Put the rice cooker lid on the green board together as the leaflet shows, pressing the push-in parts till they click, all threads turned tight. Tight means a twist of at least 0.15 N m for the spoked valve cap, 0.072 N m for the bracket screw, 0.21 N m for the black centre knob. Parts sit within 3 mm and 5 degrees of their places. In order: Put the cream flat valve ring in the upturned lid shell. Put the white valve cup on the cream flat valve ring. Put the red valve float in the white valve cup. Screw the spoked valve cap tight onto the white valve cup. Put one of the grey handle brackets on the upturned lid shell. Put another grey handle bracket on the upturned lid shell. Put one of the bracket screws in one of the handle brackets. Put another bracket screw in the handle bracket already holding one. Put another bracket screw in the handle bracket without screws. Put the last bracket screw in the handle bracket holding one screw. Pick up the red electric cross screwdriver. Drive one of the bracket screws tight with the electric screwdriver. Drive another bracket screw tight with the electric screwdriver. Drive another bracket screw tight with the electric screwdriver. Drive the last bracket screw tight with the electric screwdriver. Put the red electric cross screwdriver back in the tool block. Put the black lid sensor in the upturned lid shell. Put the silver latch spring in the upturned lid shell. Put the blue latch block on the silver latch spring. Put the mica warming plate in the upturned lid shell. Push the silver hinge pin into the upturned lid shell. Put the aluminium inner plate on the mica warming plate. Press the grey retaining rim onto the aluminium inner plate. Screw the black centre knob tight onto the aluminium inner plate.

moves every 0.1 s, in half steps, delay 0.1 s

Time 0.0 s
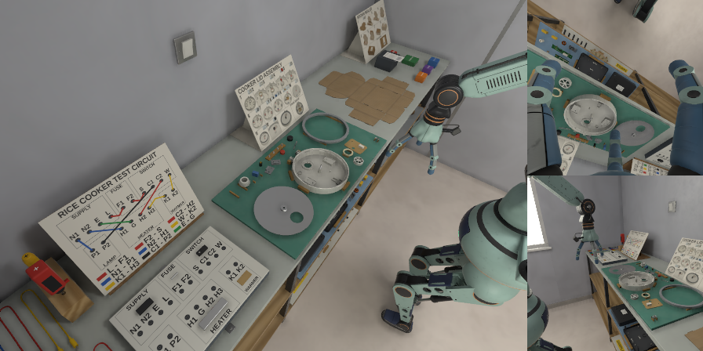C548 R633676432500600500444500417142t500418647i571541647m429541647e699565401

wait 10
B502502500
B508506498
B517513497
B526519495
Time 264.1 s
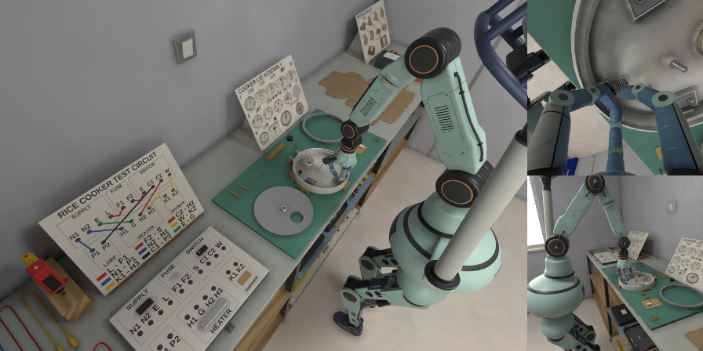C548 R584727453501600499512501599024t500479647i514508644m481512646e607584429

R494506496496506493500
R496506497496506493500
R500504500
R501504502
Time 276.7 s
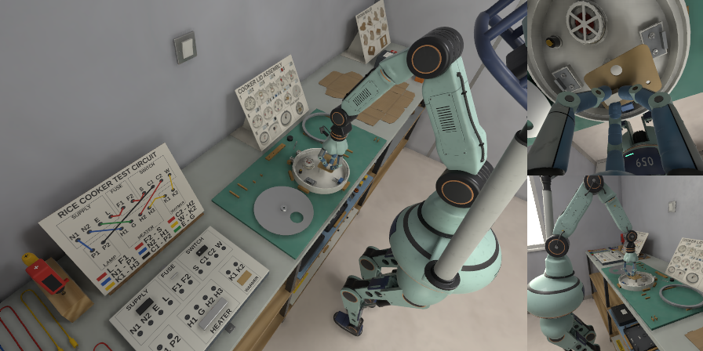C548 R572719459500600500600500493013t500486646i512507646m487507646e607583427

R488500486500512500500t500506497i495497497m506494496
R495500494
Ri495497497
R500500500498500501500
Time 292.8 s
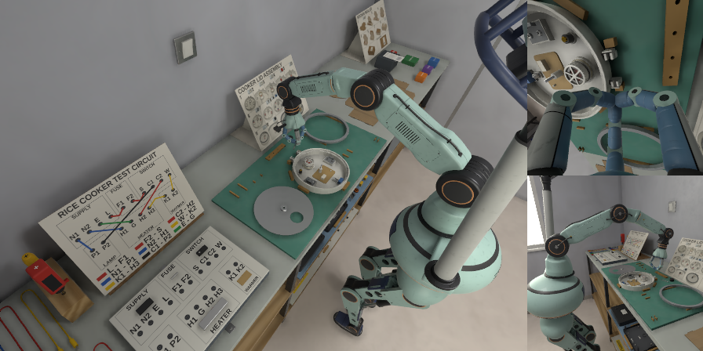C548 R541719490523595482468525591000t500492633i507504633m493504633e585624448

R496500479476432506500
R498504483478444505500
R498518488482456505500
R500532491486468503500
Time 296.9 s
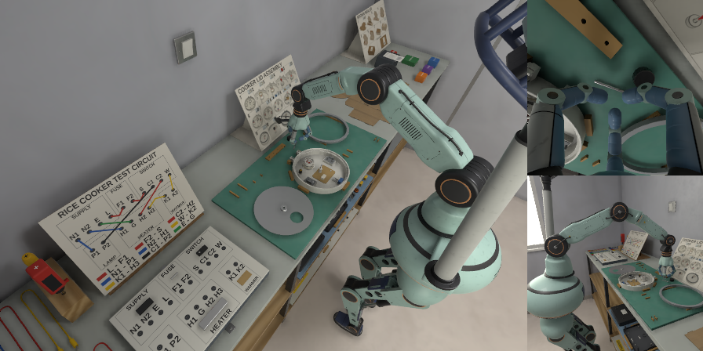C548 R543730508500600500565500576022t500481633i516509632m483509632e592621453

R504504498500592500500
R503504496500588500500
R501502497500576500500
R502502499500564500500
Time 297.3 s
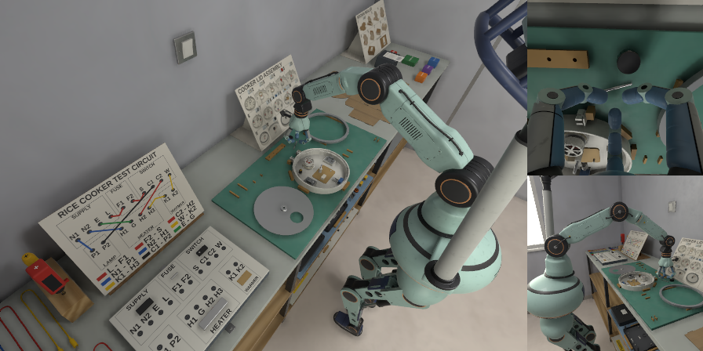C548 R544731508500600499598500520022t500481633i516509632m483509632e592620453

R502502499500552500500
R502502499500540500500
R500502500500526500500
R500502500500516500500
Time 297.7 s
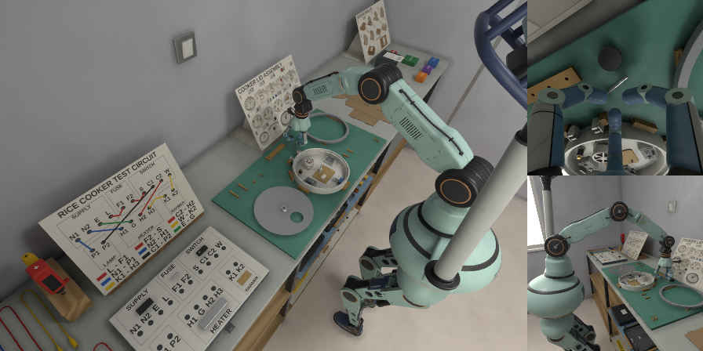C548 R544731508500600499600500491022t500481633i516509632m483509632e592620453

R500500500502508499500
hold
R500500500500500500500
hold
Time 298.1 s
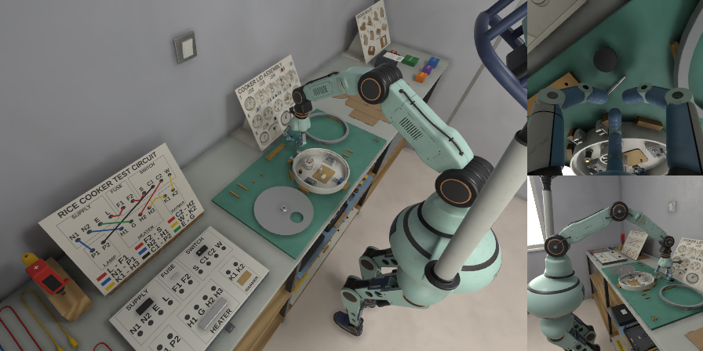C548 R544731508500600500599500485022t500481633i516509632m483509632e592620453

R502502499
R501508497
R499516498500502500500
R498522496
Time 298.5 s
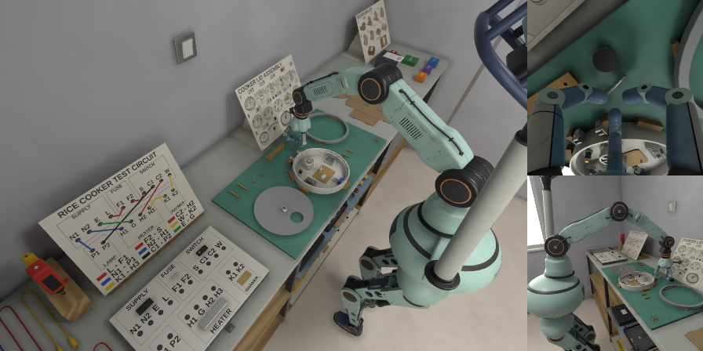C548 R544733507500600500599500485022t500481633i516509632m483509632e592621453

R498524496497502499500
R501522497
R500518500500500500500
R500510500
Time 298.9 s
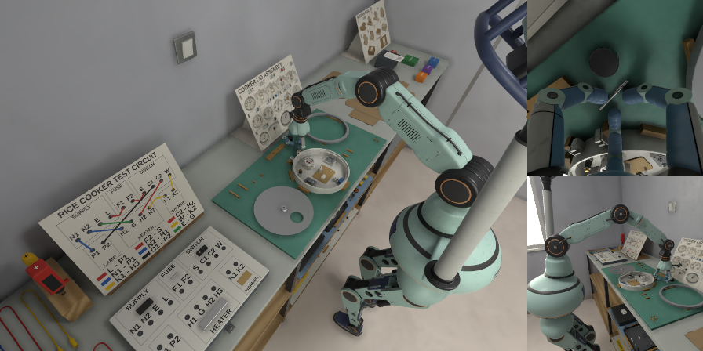C548 R544737507500600499599499484022t500481632i516509632m484510632e591624454

hold
R500504500
hold
Rt500505501i496498501m504498501
hold
Rt500505500m504497500
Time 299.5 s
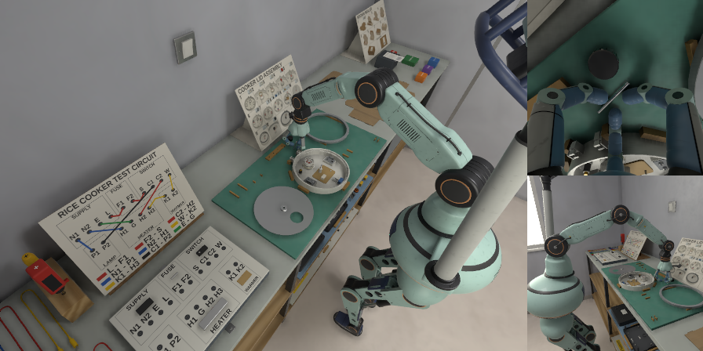C548 R544737507500600499599500484019t500483633i515509633m485509633e591624454

Rt500504500i495497500m505497500
Rt500504500
Rt500499500i496497500m504497500
Ri496497500m505497500
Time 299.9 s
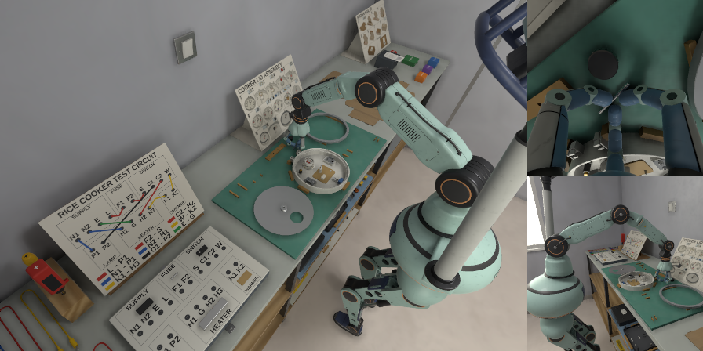C548 R544737507500600499599500484009t500488633i511506633m490506633e591624454

Ri495497500
Rm505498500
Ri495498500m504498500
Rt500501500i499500499m501500499
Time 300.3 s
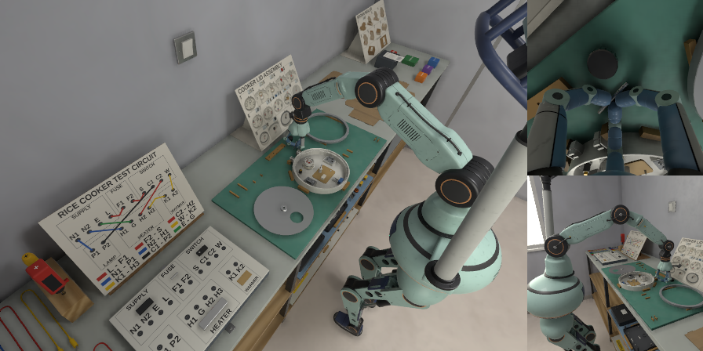C548 R544737507500600499599500484004t500486633i508504633m494503633e591624454

Rt500504498i496498497m504498497
Rt500505498i495497496m505498496
hold
Ri495497497
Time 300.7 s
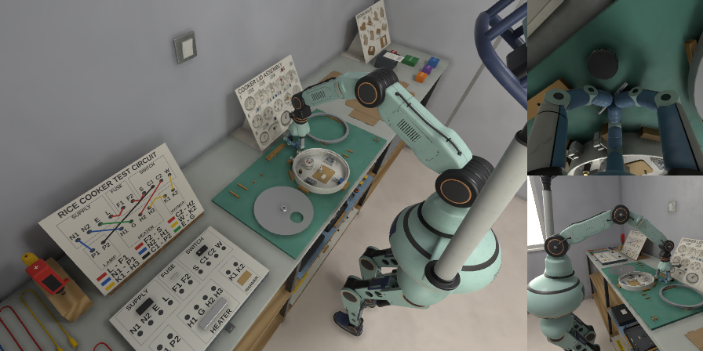C548 R544738507500600499599500484003t500488632i507504632m494503632e591624454

hold
hold
R500494500
R500482500
R500472500
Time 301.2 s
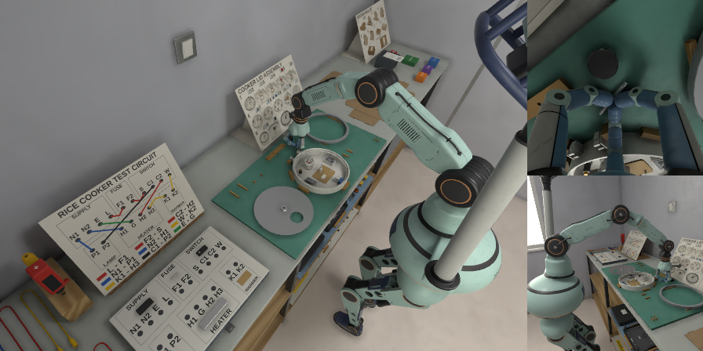C548 R544737507500600499599500484002t500488632i507504632m494503632e591623454

R500466500
R500466500
R500466500
R500466500
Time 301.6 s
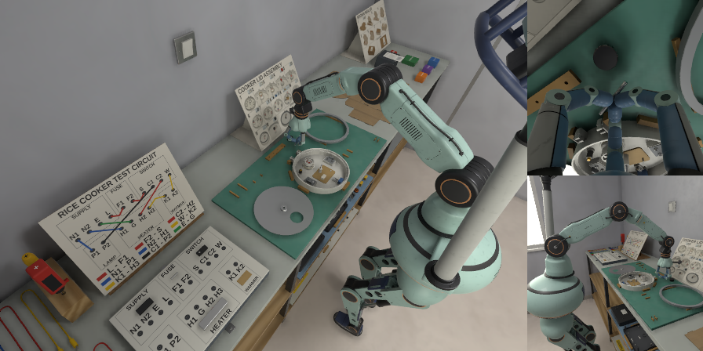C548 R544728507500600499599500484002t500488632i507504632m494503632e592619452

R500466500500498500500
R499466498499494498500
R500470496499488498500
R499478494497478499500
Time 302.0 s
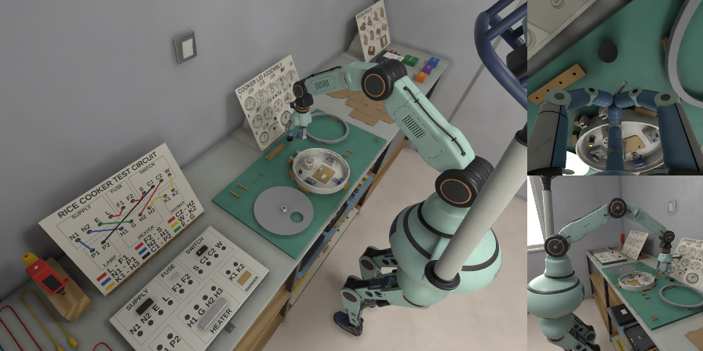C548 R544721507501600499599499489002t500488632i507504632m494503632e593615451

R498486492496468497500
R496494488495456494500
R496500484493446495500
R497502481489434497500
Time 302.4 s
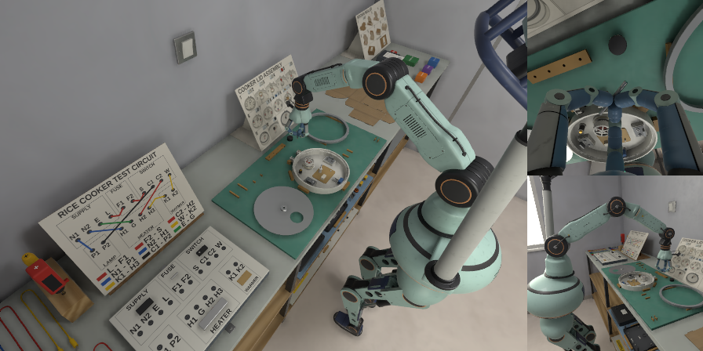C548 R544719504504600496599497516002t500488632i507504632m494503632e592615450

R497500481487424496500
R496500479487418496500
R495500478486418498500
R494500476482416500500
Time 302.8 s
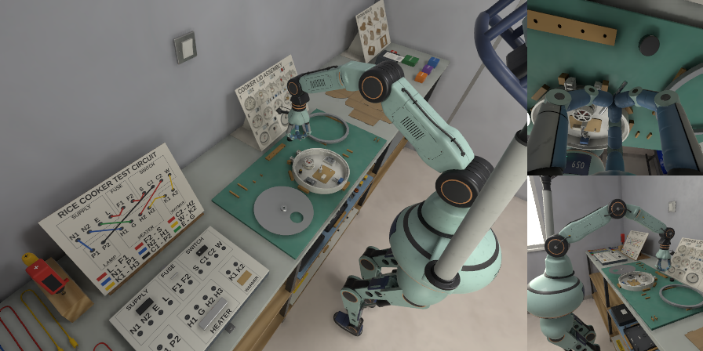C548 R543719499511599490568499574002t500488632i507504632m494503632e590617449

R495500478480416501500
R495500478480418501500
R494500476479416502500
R494502476477418503500
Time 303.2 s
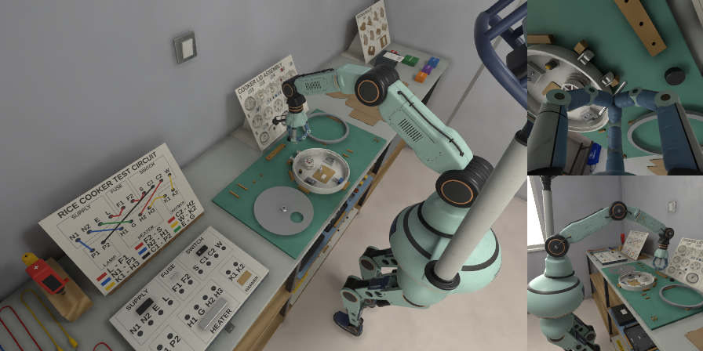C548 R542719494517597486518511598002t500488632i507504632m494503632e587620449

R495502478475418504500
R498500479473422505500
R496500479473426505500
R494500480476434506500
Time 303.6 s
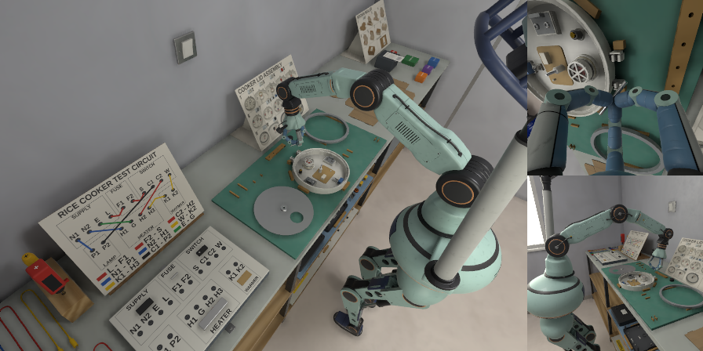C548 R542719489525595480459529586002t500488632i507504632m494503632e584625448

R496504484479444507500
R499518489482460505500
R500532491488474504500
R500536496495484503500
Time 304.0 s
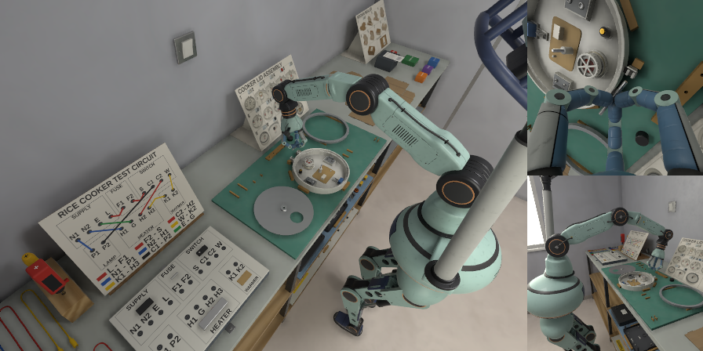C548 R541722486529593476430537560002t500488632i507504633m494503632e582629448

R499528498
R500518500
R500508500
R500502500
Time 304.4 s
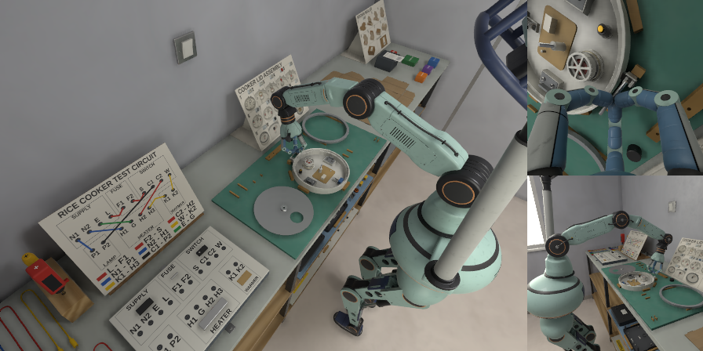C548 R541727486529593476426538556002t500488632i507504633m494503632e582632449

hold
hold
R498502501502498499500
R498504501504494495500
R496508502508490494500
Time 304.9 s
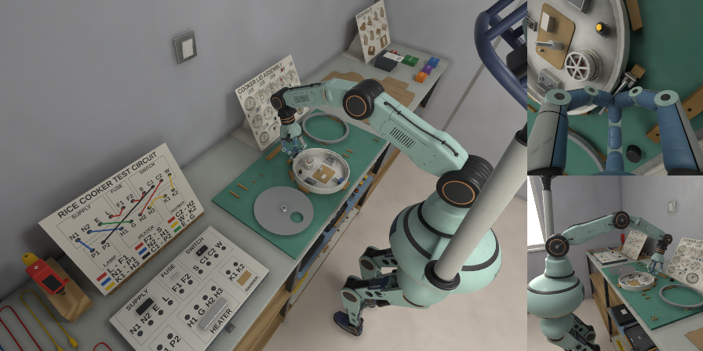C548 R541728486531593479426538555002t500488632i507504633m494503632e581632448

R496510502510488493500
R497510504507490492500
R499506503504492495500
R498502501504496498500
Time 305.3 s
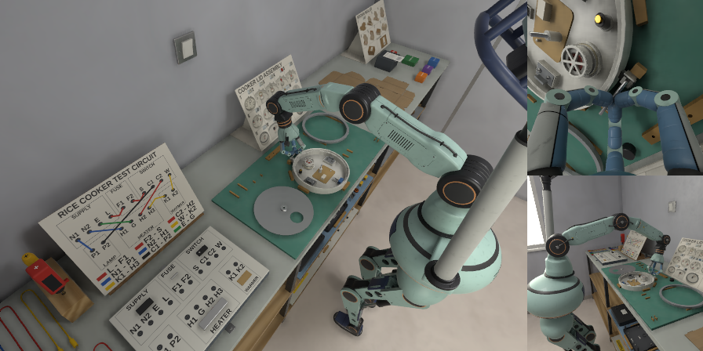C548 R540729487537592486423538552002t500488632i507504633m494503632e579634446

R500500500
hold
hold
hold
R500504500
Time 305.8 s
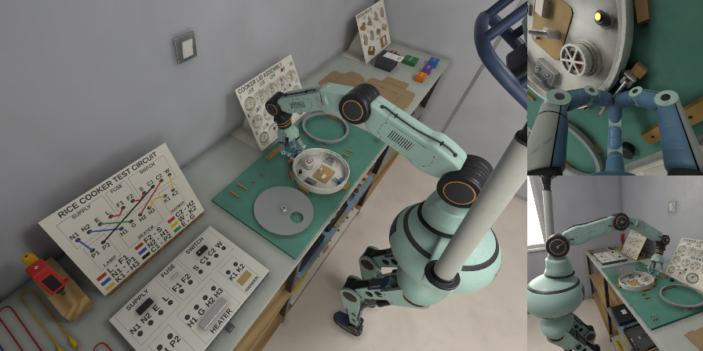C548 R540730487537592487423538552002t500488632i507504633m494503632e579634446

R499508498
R496506497
R495500496
Rt500501499i498499498m502499498
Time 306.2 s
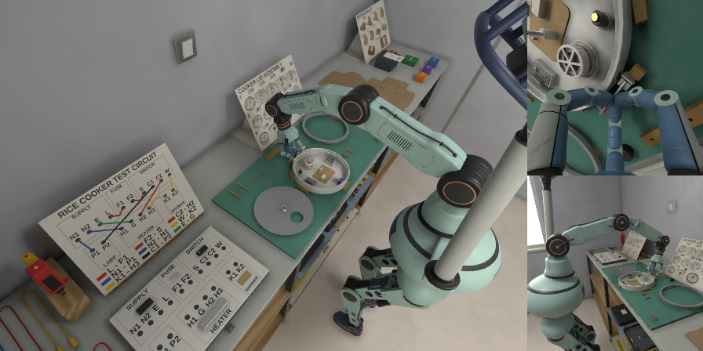C548 R540730486537592487424538552002t500488632i507504633m494503633e578635446

Rt500499500i502501499m497502499
Rt500497500i506503500m493504500
Rt500497501
hold
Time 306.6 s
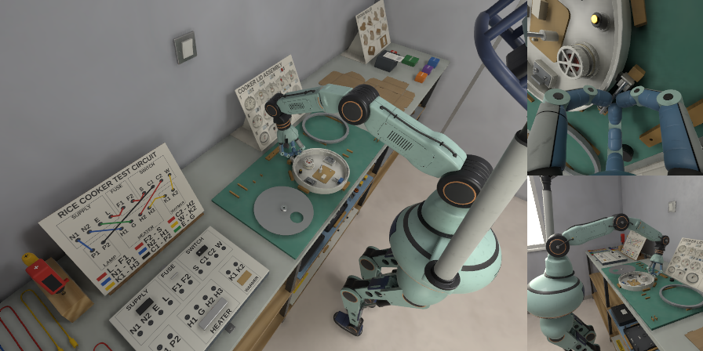C548 R540730486537592487424538552012t500485632i512507632m488507632e578635446

hold
hold
R500494500498498501500
R500486500t500505500i496498500m504498500
R500488500496490505500t500503498i497499498m503499498
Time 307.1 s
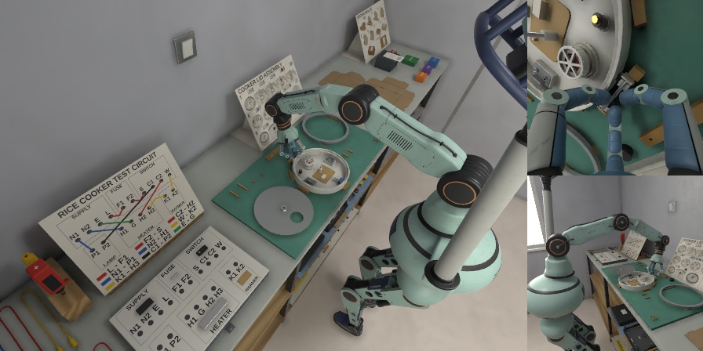C548 R540729486537592487423538551014t500485633i513507633m487507633e579634446

R502496499493480508500t500504498i495497497m505497497
R502500499490470512500t500501499i499499499m501499499
R500498500488460515500t500502500i497498499m503498499
R501498502485452519500t500501501i500500502m500500502
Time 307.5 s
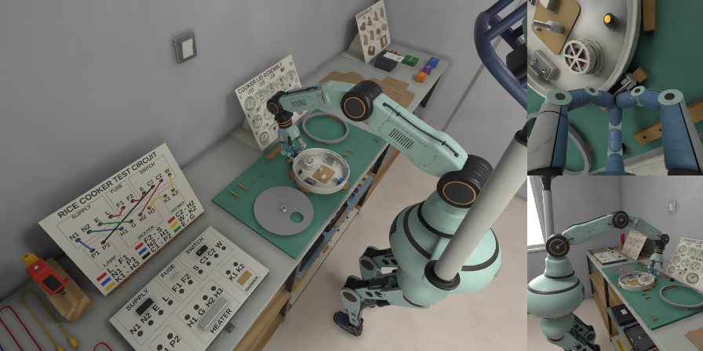C548 R540728486532594487411534530005t500489631i509505631m491505631e580629446

R501498502486446521500i499500500m501500500
R502500499486446521500t500499501i501501501m499501501
R502498499489446522500t500500501i501500501m499500501
R503498501492452520500
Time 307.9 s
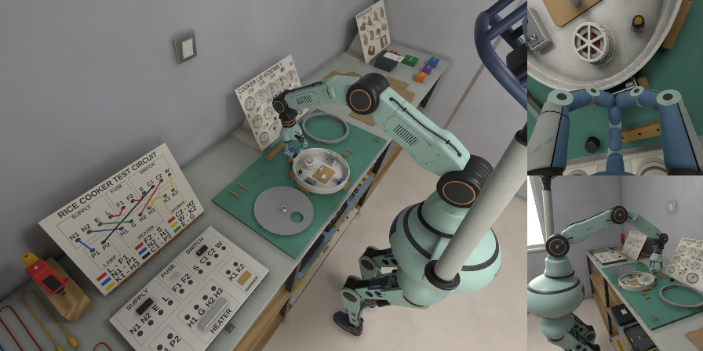C548 R540728486521597488403519487005t500489632i509505632m491505632e583622445

R503498501494458514500
R500500500495468512500
R500502500496478509500
R500510500
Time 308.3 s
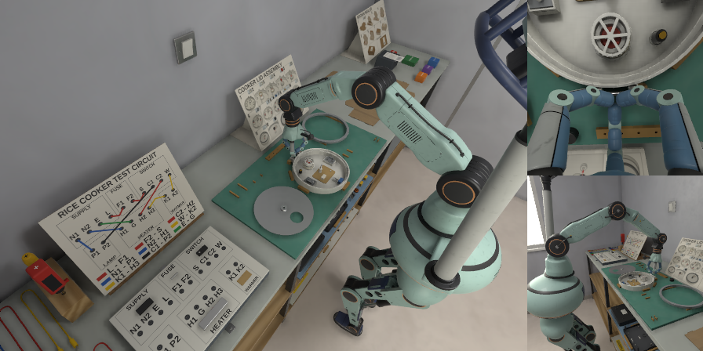C548 R540728486515598489408509463005t500490633i509505633m491505632e585618445

R500516500500496500500
R502518499
R502516499
R503518496t500499500
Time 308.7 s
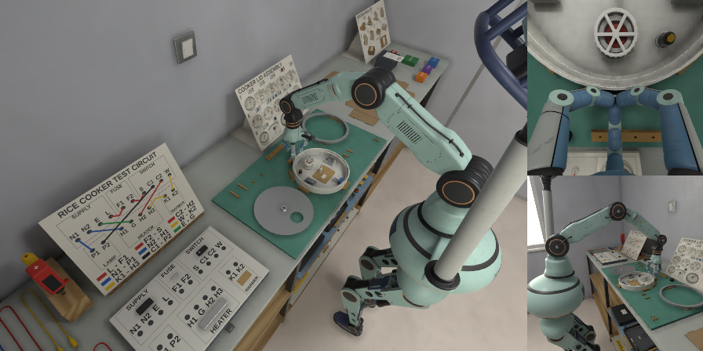C548 R540731486515598489408509461005t500490632i509505632m491505633e585620446

R503520496
R504524498i501501502
R505528497500500500500t500499502
Rt500499501i501500501m502499498
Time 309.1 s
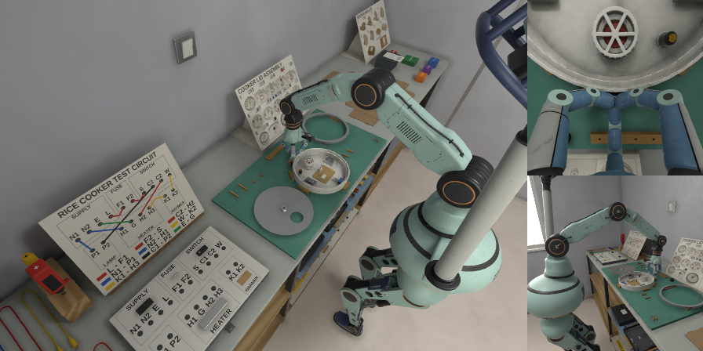C548 R540732486514598489408509461003t500491630i507505630m491505633e585621446

R504524495t500501501i499498500m505498497
Rt500500501i499498500
hold
hold
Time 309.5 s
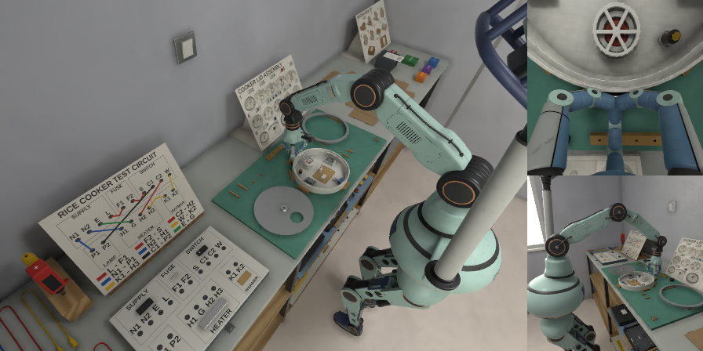C548 R540732486514598489409509461000t500492629i506505629m493504631e584621446

R504514495
R503506496
R503494496
R501480497
R500468500t500496501i503501501m499501499
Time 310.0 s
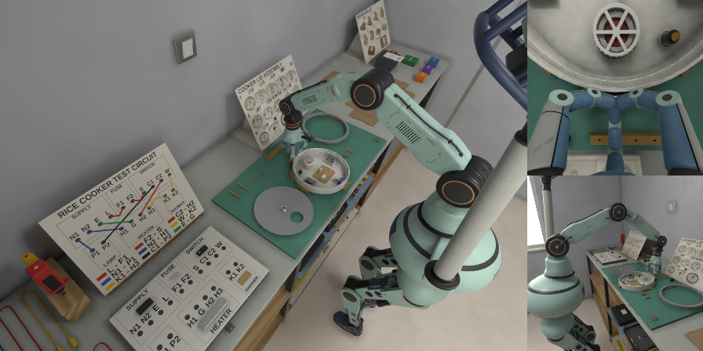C548 R540731486515598489409509461000t500492630i507504630m493504631e585619446

R500464500t500490503i509505502m492505501
R500470500t500486503i513507502m488507501
R500478500t500489501i511506502m488507502
hold
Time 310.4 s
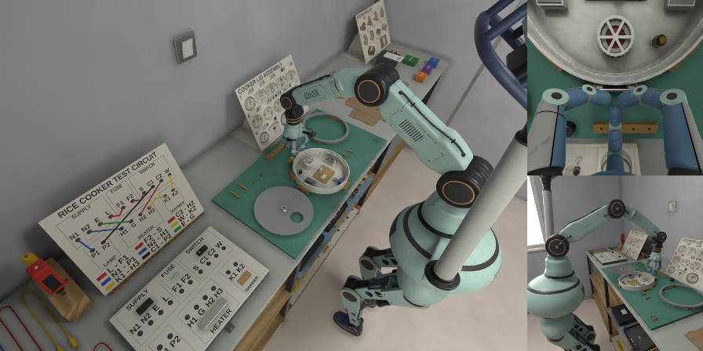C548 R540724486514598489408509461025t500479633i517510632m483510632e586615444

hold
R500500500
hold
R500498500
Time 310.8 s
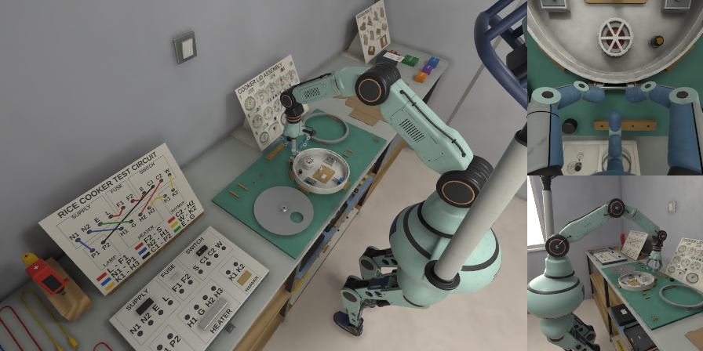C548 R540723486514598489408509461031t500477632i520511633m480512633e586615444

R500492500
R500484500
R500474500503500505500
R502468499507500510500
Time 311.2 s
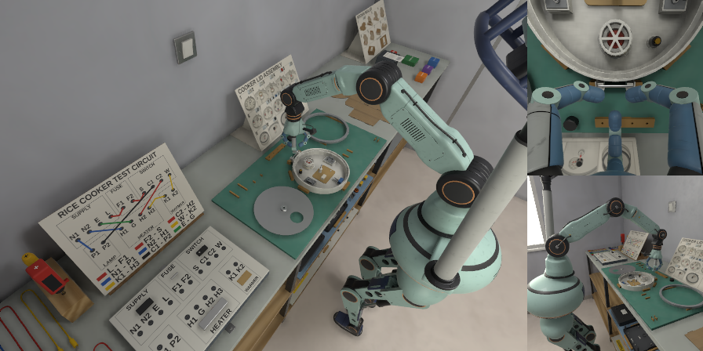C548 R540719486511599491408507461031t500477632i520511633m479512633e588612443

R502478499512500514500
R502492499513500516500
R502498499509500513500
R502500499505500509500
